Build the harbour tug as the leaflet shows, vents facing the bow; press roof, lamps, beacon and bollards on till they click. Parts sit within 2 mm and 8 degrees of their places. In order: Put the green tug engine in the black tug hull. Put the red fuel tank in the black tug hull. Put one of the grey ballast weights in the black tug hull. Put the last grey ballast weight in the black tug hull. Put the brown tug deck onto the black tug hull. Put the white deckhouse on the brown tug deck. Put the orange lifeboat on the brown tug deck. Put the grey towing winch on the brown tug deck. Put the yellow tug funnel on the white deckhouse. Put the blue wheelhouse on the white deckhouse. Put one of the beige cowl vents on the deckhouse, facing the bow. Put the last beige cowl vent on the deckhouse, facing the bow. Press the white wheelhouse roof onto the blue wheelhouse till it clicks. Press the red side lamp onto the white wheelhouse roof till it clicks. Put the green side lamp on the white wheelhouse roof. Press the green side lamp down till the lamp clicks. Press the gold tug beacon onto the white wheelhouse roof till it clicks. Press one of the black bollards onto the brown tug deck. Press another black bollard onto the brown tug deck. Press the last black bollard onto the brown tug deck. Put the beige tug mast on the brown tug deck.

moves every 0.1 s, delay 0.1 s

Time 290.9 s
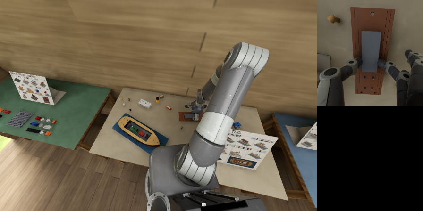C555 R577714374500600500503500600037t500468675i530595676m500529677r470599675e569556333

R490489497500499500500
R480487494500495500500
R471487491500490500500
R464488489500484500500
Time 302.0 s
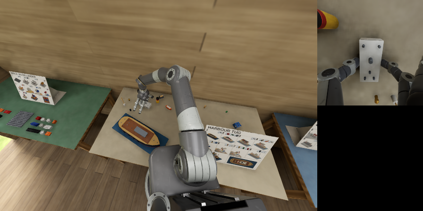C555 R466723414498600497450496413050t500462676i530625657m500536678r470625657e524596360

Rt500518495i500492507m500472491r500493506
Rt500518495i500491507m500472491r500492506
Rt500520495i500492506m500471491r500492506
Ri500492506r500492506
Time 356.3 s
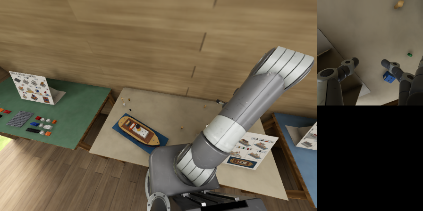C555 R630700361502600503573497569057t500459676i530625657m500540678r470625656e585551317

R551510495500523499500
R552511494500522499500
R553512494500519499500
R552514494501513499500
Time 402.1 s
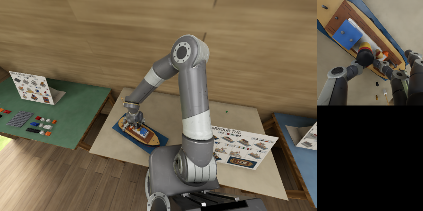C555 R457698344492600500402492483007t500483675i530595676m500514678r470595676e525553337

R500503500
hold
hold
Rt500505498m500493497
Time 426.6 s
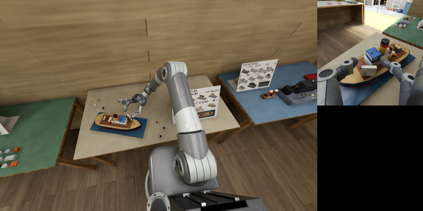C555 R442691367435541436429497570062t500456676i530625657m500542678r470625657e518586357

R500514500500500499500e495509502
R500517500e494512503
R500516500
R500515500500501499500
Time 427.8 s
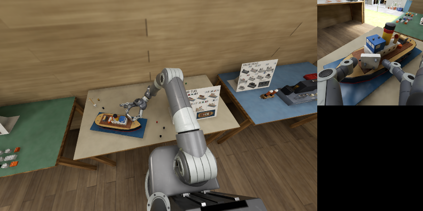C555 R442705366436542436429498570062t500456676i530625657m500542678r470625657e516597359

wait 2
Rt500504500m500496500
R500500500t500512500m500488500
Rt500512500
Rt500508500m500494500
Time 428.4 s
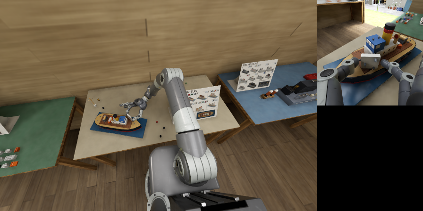C555 R442705367436542436429498570050t500461676i530625657m500535678r470625657e516597359

Rt500503499i500499501m500496499r500498502
Rt500506498i500496504m500488497r500494505
Rt500510497i500492507m500481495r500493506
Ri500492507m500483495r500493506
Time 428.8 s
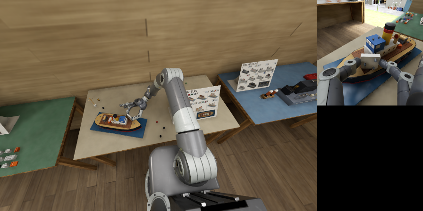C555 R442705367436542436429498570043t500465676i530623659m500532678r470622660e516597359

Rt500512497i500492507m500482495r500492506
Ri500491507r500492506
R500497500r500492506
R500494500i500495503r500492505
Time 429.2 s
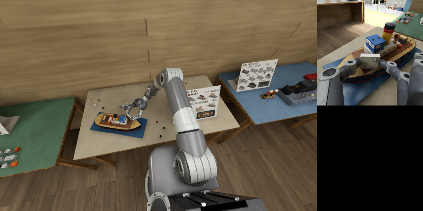C555 R442705367436542436429498570042t500465676i530612668m500531678r470613667e516597359

R500490500r500492505
R500488499
R500486500r500495503
R500485500
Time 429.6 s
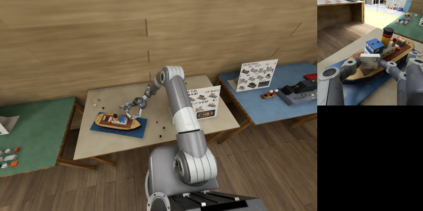C555 R442701366436542436429498570042t500465676i530603673m500531678r470605672e517594359

R500487500
R500489500
R500494500
hold
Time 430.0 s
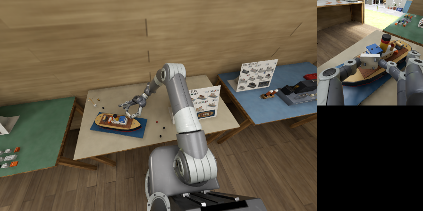C555 R442695367436542436429498570042t500465676i530602674m500531678r470602674e517589357

hold
R500499506
R500499513502499498500
R501502520506499494500
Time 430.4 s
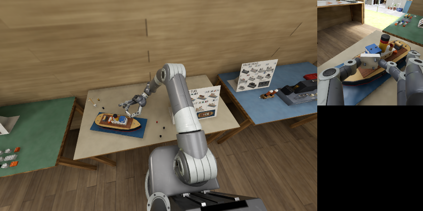C555 R442695369436543436429498570042t500465676i530602674m500531678r470602674e517590358

R500506524511498490500
R500509528516497485500
R499510530521496482500e465480482
R498510529524495480500
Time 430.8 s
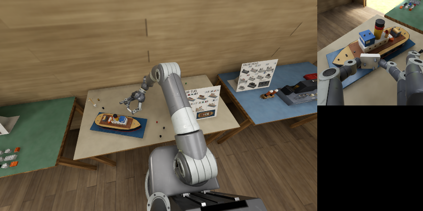C555 R442699380448564444426498567042t500465676i530602674m500531678r470602674e511587355

R497510528526495480500
R498511528528496480500
R499512527528496480500
R499512525528495480500
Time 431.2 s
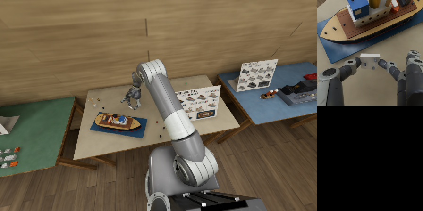C555 R442704393474592472420496560042t500465676i530602674m500531678r470602674e494578345

R498514525529495481500
R498516526529495482500
R500518527529495483500
R500520527526495486500
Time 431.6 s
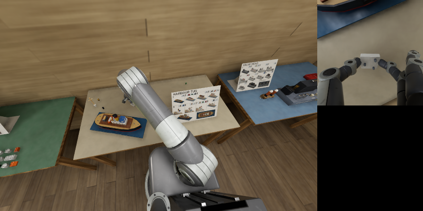C555 R442711405502599511415496553042t500465676i530602674m500531678r470602674e475578331

R499522524522496488500
R500522519515497492500
R500520512509498496500
R501512506
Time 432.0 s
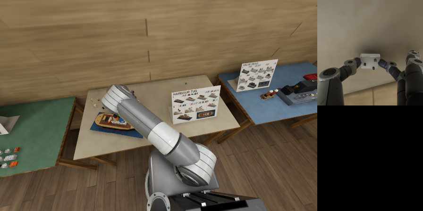C555 R442720416515592537412495547042t500465676i530602674m500531678r470602674e460591320

hold
R500500500
hold
R501501500
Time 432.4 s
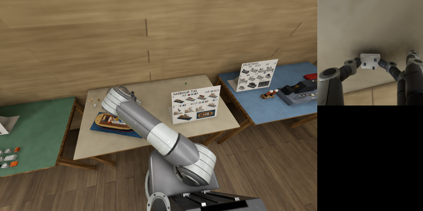C555 R442722417515591539412495547042t500465676i530602674m500531678r470602674e458595320

R501503499
R500505499
R500506500
R500506500
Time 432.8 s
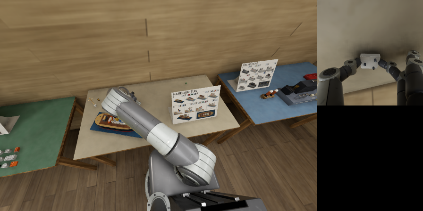C555 R442724416515591539412495547042t500465676i530602674m500531678r470602674e458595320

R500506500
R500505500
hold
hold
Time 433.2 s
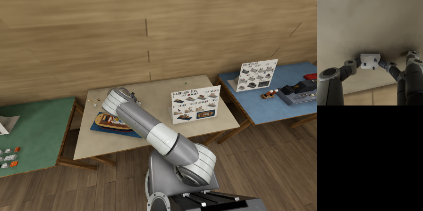C555 R442725417515591539412495547042t500466675i530602674m500531678r470602674e457597320

R500504500t500506499i500503498m500491498r500499500
Rt500499500i500501500m500499500r500499500
Rt500498500m500501500r500501500
Rt500497500i500501499m500502500r500501500
Rt500496500m500503499
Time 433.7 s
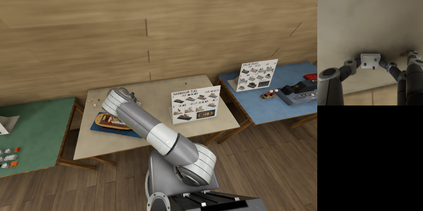C555 R442725417516591539412495547045t500465675i530602674m500533678r470601674e457597320

Rt500491501i500507496m500508500r500506496
Rt500489501i500515490m500508500r500511492
Rt500488501m500505500r500513492
R502500499t500488501i500510493m500502500r500514490
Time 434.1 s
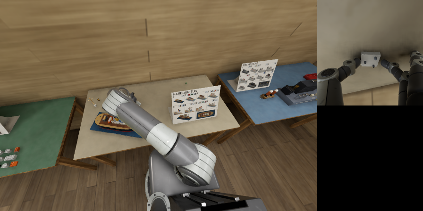C555 R442725417515591539412495547054t500462675i530608670m500540678r470606671e457597320

R502495499t500489501i500507494r500513490
R501489500t500492501i500506495
R500483501t500501500
R501484500t500504500r500503497
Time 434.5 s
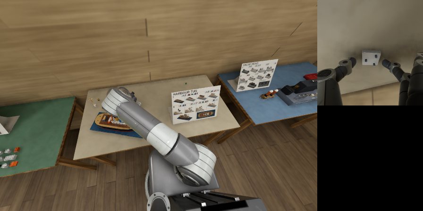C555 R442723416515591539412495547067t500451676i530617663m500541678r470622660e458595320

R500487500t500506500i500505495
R500492500t500504500
hold
Ri500505496
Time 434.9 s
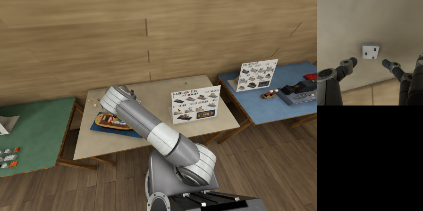C555 R442718416515591539412494547063t500455676i530621660m500541678r470624657e458591319

Ri500505496
hold
Rt500493502i500501499m500507502
Rt500478505i500500499m500523504
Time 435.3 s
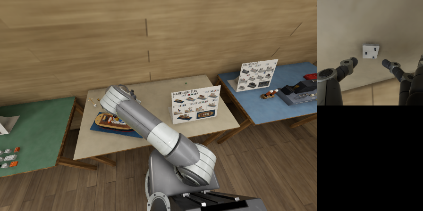C555 R442717416515591539412495547062t500456676i530624658m500541678r470625657e458591319

Rt500462503m500533503
Rt500459498i500502499m500540498
Rt500473496m500528496
Rt500486497m500517496
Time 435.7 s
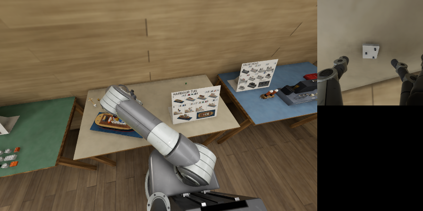C555 R442717416515591539412495547126t500424680i530623657m500574682r470625657e458591319

Rt500492497
Rt500493498
Rt500501499m500496500
R500499500498498501500t500511499m500488500
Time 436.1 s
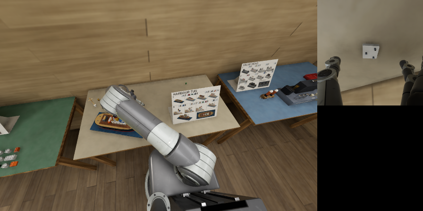C555 R442718416515591539412495547152t500409676i530625657m500590678r470625657e458591319

R500498500496495502500m500488500
R502497501493491502500t500510499m500489499
R502497501491486503500t500508500m500489500
R502496502488482503500t500508500m500488500e533487530
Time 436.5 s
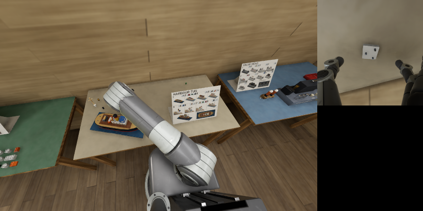C555 R442717416511593534408496540134t500420676i530625657m500577678r470625657e463588324

R502496502486478503500t500507500m500488500e537493534
R501496503486474502500t500507500m500488500
R501496504487471501500t500507500m500488500
R501498504489470499500t500507499m500488500
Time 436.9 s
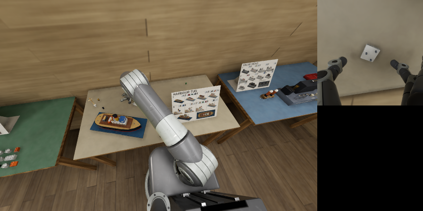C555 R442716417499598518400498508111t500428676i530625657m500563678r470625657e478584337

R501500503491470498500t500508499m500488500
R500502502493469498500t500509499m500488495
R500503502495469499500t500510500m500488490
R500504502496469499500t500510500m500493492
